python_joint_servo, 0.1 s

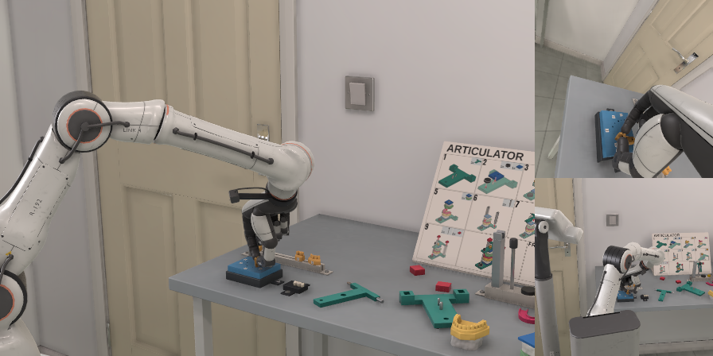R joints 45 25 87 16 88 -133, 555 -290 39, 4 3 -100, 67 74 5, 0, tips 24 50 155, 26 79 157, 9 64 89, -14 60 80, -31 60 72. Torso joints 368. Base. Camera -1021 -1175 692, 85 47 -25, 47 -88 -2
arm.servo_j([0.784, 0.433, 1.526, 0.275, 1.537, -2.314])
arm.gripper.move(0.000)
arm.move_thumb(0.024, 0.050, 0.155)
arm.move_index(0.026, 0.079, 0.157)
arm.move_middle(0.009, 0.064, 0.089)
arm.move_ring(-0.014, 0.060, 0.080)
arm.move_little(-0.031, 0.060, 0.072)
torso.move(0.368)
base.move(0.000, 0.000, 0.000)

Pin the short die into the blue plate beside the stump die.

arm.servo_j([0.785, 0.439, 1.536, 0.283, 1.522, -2.320])
arm.move_thumb(0.025, 0.056, 0.153)
arm.move_index(0.027, 0.074, 0.154)
arm.move_middle(0.009, 0.063, 0.090)
arm.move_ring(-0.014, 0.060, 0.079)
arm.move_little(-0.030, 0.059, 0.072)
